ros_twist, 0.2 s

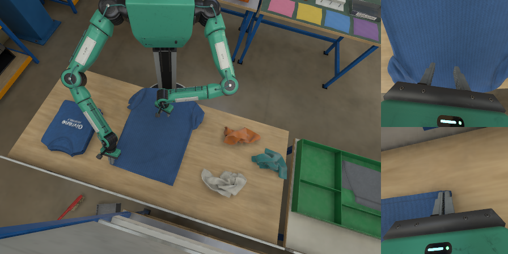R 723 -367 829, 44 -16 -88, -35 -94 -1, 3. L 439 -12 946, 0 0 -100, -56 -83 -1, 44. Base. Camera 1012 29 2123, -37 10 -93, 7 99 8

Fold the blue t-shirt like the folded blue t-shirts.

right_twist: {linear: {x: -0.048, y: -0.083, z: -0.006}, angular: {x: 0.00, y: 0.00, z: -0.19}}
right_gripper: {position: 0.006}
left_twist: {linear: {x: 0.002, y: -0.002, z: -0.001}, angular: {x: 0.00, y: 0.00, z: 0.00}}
left_gripper: {position: 0.044}
cmd_vel: {linear: {x: -0.021, y: -0.053}, angular: {z: 0.19}}
